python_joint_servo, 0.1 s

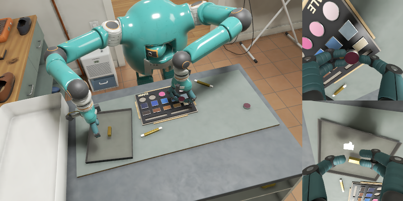R joints 105 82 -68 83 -81 97 17, 555 -382 86, 0 0 -100, -99 -16 0, 27, tips 0 -23 129, 12 21 130, -12 22 130. L joints 131 43 -94 96 -70 77 122, 480 9 49, 0 0 -100, 70 71 0, 24, tips 0 21 128, 12 -21 130, -12 -20 130. Torso joints 401. Base. Camera 1187 -213 877, -67 8 -74, 22 97 -10
right.servo_j([1.833, 1.430, -1.189, 1.446, -1.416, 1.689, 0.301])
right.gripper.move(0.027)
right.move_thumb(0.000, -0.023, 0.129)
right.move_index(0.012, 0.021, 0.130)
right.move_middle(-0.012, 0.022, 0.130)
left.servo_j([2.286, 0.758, -1.635, 1.670, -1.228, 1.350, 2.122])
left.gripper.move(0.024)
left.move_thumb(0.000, 0.021, 0.128)
left.move_index(0.012, -0.021, 0.130)
left.move_middle(-0.012, -0.020, 0.130)
torso.move(0.401)
base.move(0.000, 0.000, 0.000)

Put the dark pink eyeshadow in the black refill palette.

right.servo_j([1.832, 1.430, -1.189, 1.446, -1.416, 1.688, 0.301])
right.move_thumb(0.000, -0.022, 0.129)
left.servo_j([2.316, 0.651, -1.612, 1.691, -1.217, 1.334, 2.253])
left.gripper.move(0.009)
left.move_thumb(0.000, 0.017, 0.127)
left.move_index(0.012, -0.017, 0.129)
left.move_middle(-0.012, -0.017, 0.128)
